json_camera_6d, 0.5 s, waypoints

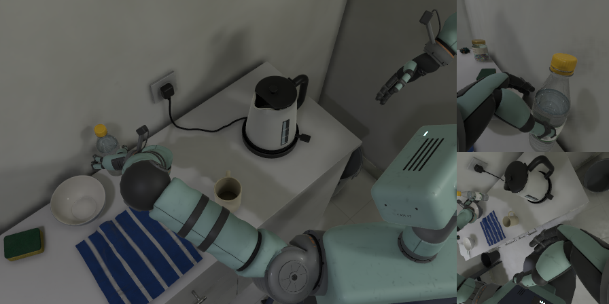R 352 -129 950, -68 69 -26, -17 20 97, 53, tips 13 7 105, 18 72 105, 3 72 105. L -326 3 1202, -32 -27 91, 91 -36 22, 70, tips 13 0 105, 18 -82 106, 3 -84 105. Camera 1163, 0 -52 -86
{"right": {"position": [0.352, -0.129, 0.950], "rotation": [-0.717, -0.696, 0.017, -0.168, 0.197, 0.966], "gripper": 0.053, "thumb": [0.013, 0.007, 0.105], "index": [0.018, 0.072, 0.105], "middle": [0.003, 0.072, 0.105]}, "left": {"position": [-0.326, 0.003, 1.202], "rotation": [-0.270, -0.893, -0.360, 0.907, -0.362, 0.217], "gripper": 0.070, "thumb": [0.013, 0.000, 0.105], "index": [0.018, -0.082, 0.106], "middle": [0.003, -0.084, 0.105]}}

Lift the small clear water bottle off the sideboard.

{"right": {"position": [0.354, -0.126, 0.947], "rotation": [-0.679, -0.722, 0.130, -0.094, 0.262, 0.961], "gripper": 0.053, "thumb": [0.013, 0.006, 0.105], "index": [0.018, 0.072, 0.105], "middle": [0.003, 0.073, 0.105]}, "left": {"position": [-0.333, -0.005, 1.229], "rotation": [-0.270, -0.893, -0.360, 0.907, -0.361, 0.215], "gripper": 0.074, "thumb": [0.013, 0.004, 0.104], "index": [0.018, -0.083, 0.105], "middle": [0.003, -0.083, 0.105]}}
